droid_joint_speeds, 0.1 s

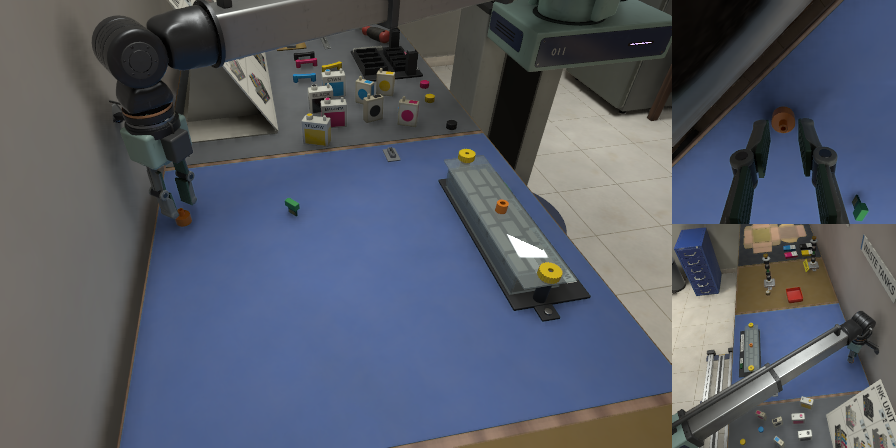R joints 63 92 268 268 0 -92 68, 505 -885 42, 0 0 -100, -76 65 0, 26. Torso joints 567. Base. Camera 1093 -734 480, -74 11 -66, 17 98 -2

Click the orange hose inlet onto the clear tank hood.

[0.00, -0.01, -0.003, -0.002, 0.00, 0.01, 0.00, 0.73, 0.000, 0.000, 0.000, 0.00]
